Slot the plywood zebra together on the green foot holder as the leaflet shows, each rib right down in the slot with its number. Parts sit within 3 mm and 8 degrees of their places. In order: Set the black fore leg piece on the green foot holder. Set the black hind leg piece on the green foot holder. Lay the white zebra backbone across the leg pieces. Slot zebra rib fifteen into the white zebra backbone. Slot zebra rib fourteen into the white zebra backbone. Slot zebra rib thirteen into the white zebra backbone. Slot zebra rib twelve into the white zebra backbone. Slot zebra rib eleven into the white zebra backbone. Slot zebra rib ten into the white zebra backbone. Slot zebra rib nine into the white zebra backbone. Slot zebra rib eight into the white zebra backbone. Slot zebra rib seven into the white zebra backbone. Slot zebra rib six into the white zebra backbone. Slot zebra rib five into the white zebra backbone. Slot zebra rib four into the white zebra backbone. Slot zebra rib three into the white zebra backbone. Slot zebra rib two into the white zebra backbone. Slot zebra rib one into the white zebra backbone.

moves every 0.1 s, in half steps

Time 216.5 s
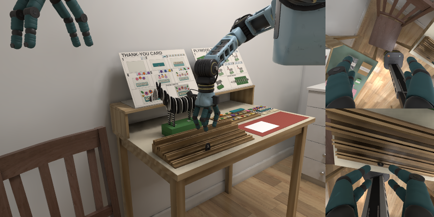C515 R540579461501600501574499568037t519473631i519527631m481527631r481473631e589487506 L448496366500600500546500589112t519566631i519434631m481434631r481566631e494454306

R532582472497540501500e489542486
R521566481499532502500
R514552489499524502500
R507530495499514502500
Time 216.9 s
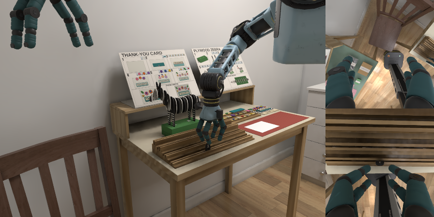C515 R543589458501600500584500554037t519473631i519527631m481527631r481473631e588493504 L448496366500600500546500589112t519566631i519434631m481434631r481566631e494454306

hold
hold
hold
R503512499i500499500r500501500
R503524499t500504499i500493499m500494499r500507499
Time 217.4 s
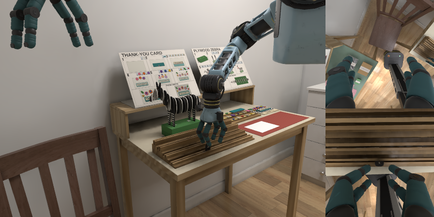C515 R543591457500600500585500552037t519473631i519527631m481527631r481473631e588494503 L448496366500600500546500589112t519566631i519434631m481434631r481566631e494454306

R503532499t500502500i500498500m500497500r500503500
R502532501t500505499i500493498m500493499r500507498
R502530501t500500501i500501500m500500501r500499500
R503528499t500499500
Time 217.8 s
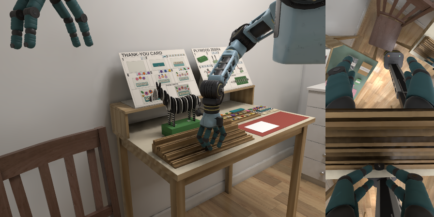C515 R543597457500600500585500552028t519477631i519522630m481522631r481478630e587497502 L448496366500600500546500589112t519566631i519434631m481434631r481566631e494454306

R503518499
hold
R502502501
hold
hold
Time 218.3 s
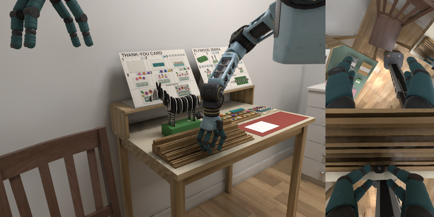C515 R543599457500600500585500552032t519475631i519524631m481524631r481476631e586498501 L448496366500600500546500589112t519566631i519434631m481434631r481566631e494454306

hold
Rt500507501i500497501m500505500r500494501
Rm500506500r500493501
Rt500506500i500496501m500506500r500493501
Ri500495500m500506500r500494500
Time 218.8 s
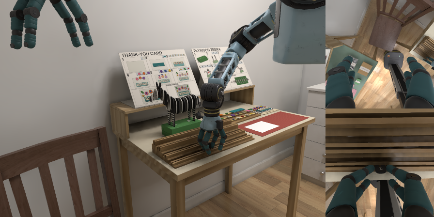C515 R543599457500600500585500552023t519482631i519521632m481529632r481469632e586498501 L448496366500600500546500589112t519566631i519434631m481434631r481566631e494454306

Ri500495500m500506500r500495500
Rt500502500i500494499m500506500r500495500
Rt500503499i500493498m500505499r500496499
Rt500505499i500492498
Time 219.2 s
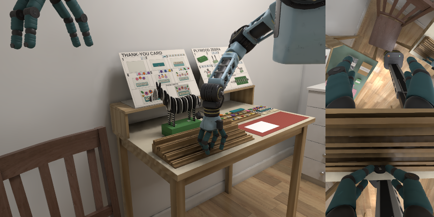C515 R543599457500600500585500552020t519482631i519518632m481536631r481464631e586498501 L448496366500600500546500589112t519566631i519434631m481434631r481566631e494454306

Rm500502500
Rt500507498i500492498r500499500
hold
hold
R503482499
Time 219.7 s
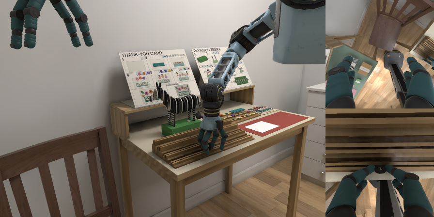C515 R543599457500600500585500552020t519483631i519519632m481537631r481463631e586498501 L448496366500600500546500589112t519566631i519434631m481434631r481566631e494454306

R499464502
R487440512500488500500
R472424524500472500500
R455406540501454498500e496442516
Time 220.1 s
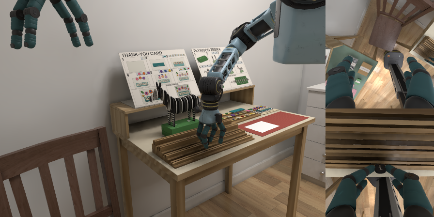C515 R541591459500600500582500557020t519483631i519519632m481537631r481463631e588494503 L448496366500600500546500589112t519566631i519434631m481434631r481566631e494454306

R440394553503442499500e491434513
R428384562504434497500e489428512
R424380567503430499500
R420378569502426496500
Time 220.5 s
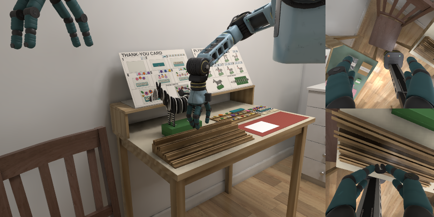C515 R530573469501600501558499582020t519483631i519519632m481537631r481463631e587483506 L448496366500600500546500589112t519566631i519434631m481434631r481566631e494454306

R419378571503426499500
R418380573503426499500
R418382573503426499500
R415384576503426499500
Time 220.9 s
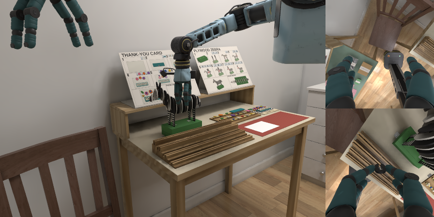C515 R516553481501600503519497598020t519483631i519519632m481537631r481463631e584475506 L448496366500600500546500589112t519566631i519434631m481434631r481566631e494454306

R412388577504426500500
R411396578504426500500
R411410578504430500500
R416440574504436502500
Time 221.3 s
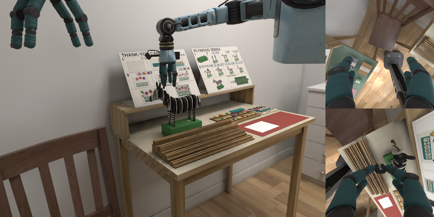C515 R501536494500600504478496597020t519483631i519519632m481537631r481463631e577469503 L448496366500600500546500589112t519566631i519434631m481434631r481566631e494454305

R424474567504444502500
R446516549504452502500
R469546531504462502500
R488556514504476502500
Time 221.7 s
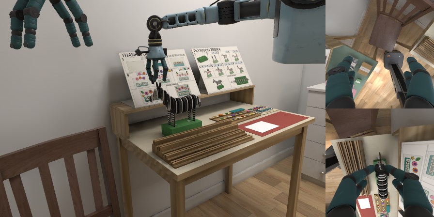C515 R491535503498600504451495587020t519483631i519519632m481537631r481463631e568471498 L448496366500600500546500589112t519566631i519434631m481434631r481566631e494454305

R499550506
R502530501
R503516499
hold
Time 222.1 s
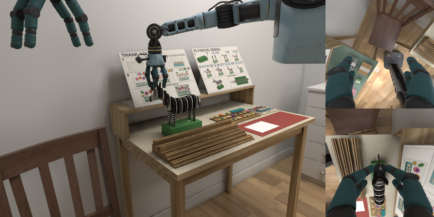C515 R490541504498600505447494584020t519483631i519519632m481537631r481463631e567474497 L448496366500600500546500589112t519566631i519434631m481434631r481566631e494454305

hold
hold
hold
R504504500502498501500
R505510498
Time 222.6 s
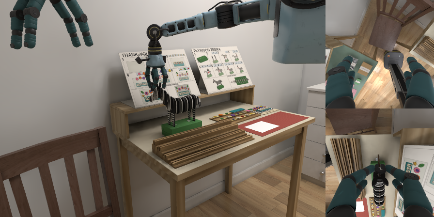C515 R490542504497600506446494584020t519483631i519519632m481537631r481463631e567474497 L448496366500600500546500589112t519566631i519434631m481434631r481566631e494454305

R505518498
R504526500
R504532500
R504534500
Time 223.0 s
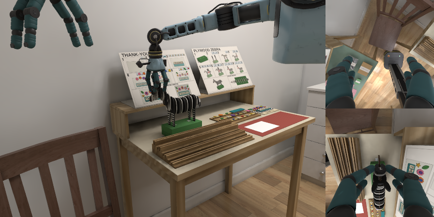C515 R490546504497600506446493584020t519483631i519519632m481537631r481463631e567476497 L448496366500600500546500589112t519566631i519434631m481434631r481566631e494454305

R503530499e490510493
R503526499e490506493
R503524499
R503522499
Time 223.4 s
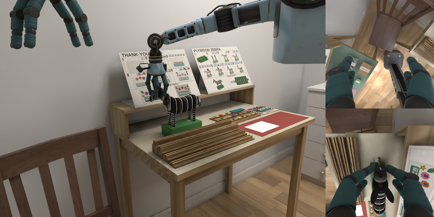C515 R490551504497600506446493584020t519483631i519519632m481537631r481463631e567477497 L448496366500600500546500589112t519566631i519434631m481434631r481566631e494454305

R503520499
R503516499
hold
hold
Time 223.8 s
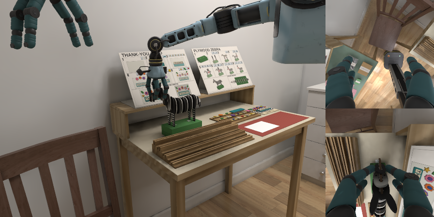C515 R490554504497600506446493584020t519483631i519519632m481537631r481463631e566478496 L448496366500600500546500589112t519566631i519434631m481434631r481566631e494454305

hold
Rt500500499i500497499
Rt500500499i500499500
Rt500499500i500501500m500501500r500499500
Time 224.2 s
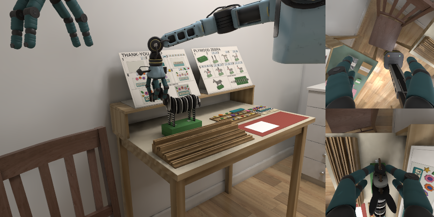C515 R490554504497600506446493584021t519482631i519519632m481537631r481463631e566478496 L448496366500600500546500589112t519566631i519434631m481434631r481566631e494454305

Rt500498500i500503500m500504500r500496500
Rt500496500i500505499m500506500r500494500
Rt500481500i500518499m500511500r500489500
Rt500484500i500516499m500506500r500494500
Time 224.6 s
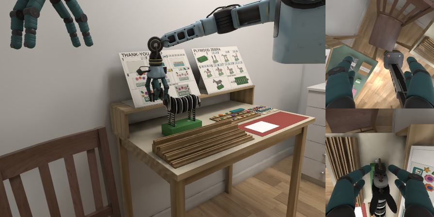C515 R490554504497600506446493584044t519470631i519530632m481545631r481455631e566478496 L448496366500600500546500589112t519566631i519434631m481434631r481566631e494454305

Ri500511499m500500499r500501500
Rm500494500r500506500
Ri500501500m500492500r500508500
Rm500493500r500507500
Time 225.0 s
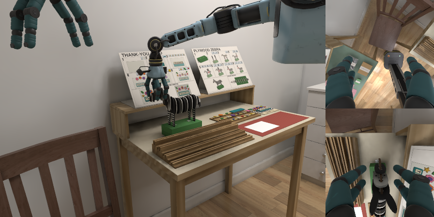C515 R490554504497600506446493584057t519464631i519537631m481540631r481460631e566478496 L448496366500600500546500589112t519566631i519434631m481434631r481566631e494454305

Ri500499500m500495500
hold
hold
R504478500t500498500i500502500m500501500r500499500
R504454500i500502500
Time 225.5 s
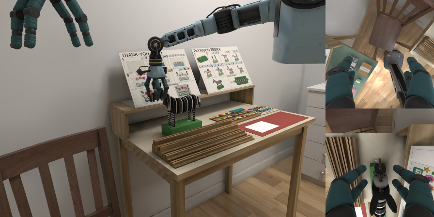C515 R490553504497600506446493584057t519464631i519536631m481537631r481463631e566478496 L448496366500600500546500589112t519566631i519434631m481434631r481566631e494454305

R509422505
R518404509
R528394516
R535396520
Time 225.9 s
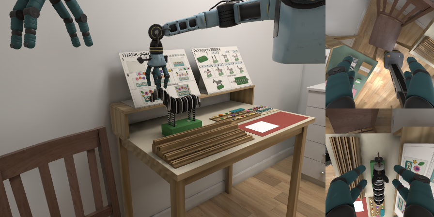C515 R492539505497600506446493584059t519462631i519538631m481538631r481462631e570472499 L448496366500600500546500589112t519566631i519434631m481434631r481566631e494454305

R535406520500500500500
R533420519
R528440516
R523458512
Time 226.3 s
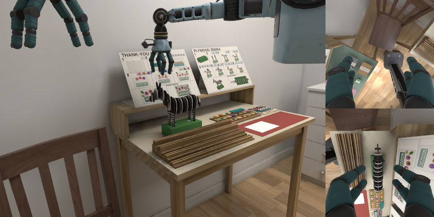C515 R497525508496600507446493584060t519462631i519538631m481538631r481462631e576466502 L448496366500600500546500589112t519566631i519434631m481434631r481566631e494454305

R514476507
hold
hold
hold
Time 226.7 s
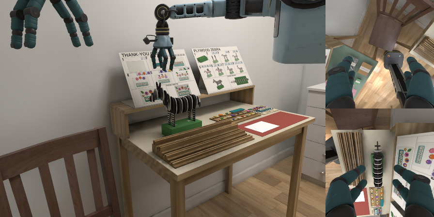C515 R499523509497600506446493584060t519462631i519538631m481538631r481462631e577465502 L448496366500600500546500589112t519566631i519434631m481434631r481566631e494454305

hold
hold
hold
hold
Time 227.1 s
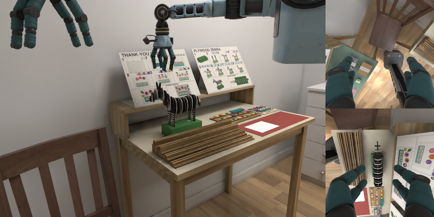C515 R499523509497600506446493584060t519462631i519538631m481538631r481462631e577465502 L448496366500600500546500589112t519566631i519434631m481434631r481566631e494454305

hold
hold
hold
hold
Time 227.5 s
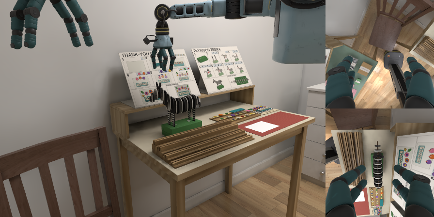C515 R499523509497600506446493584060t519462631i519538631m481538631r481462631e577465502 L448496366500600500546500589112t519566631i519434631m481434631r481566631e494454305

done
